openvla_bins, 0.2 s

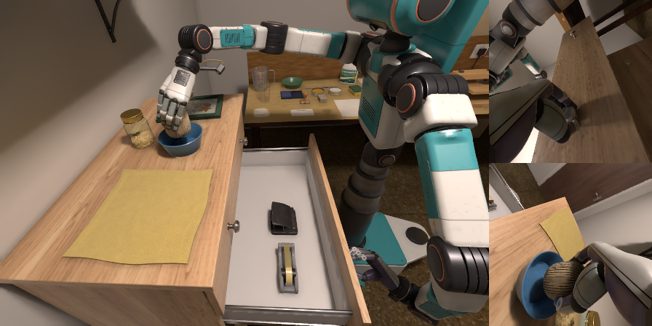R -194 -127 648, -36 69 63, -7 65 -75, 65, tips 14 7 123, 21 87 123, 4 87 123, -13 82 120, -28 82 106. L 323 320 711, -99 5 14, -1 91 -41, 17, tips 16 -32 121, 24 -65 123, 4 -64 122, -12 -58 120, -28 -60 108. Camera 796, -8 -75 -65

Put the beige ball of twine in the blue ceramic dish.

129 140 138 128 128 128 138 128 128 128 128 128 128 128 128 128 128 128 128 128 128 128 127 128 128 128 128 128 50 128 133 130 128 125 129 128 126 128 128 127 128 128 127 128
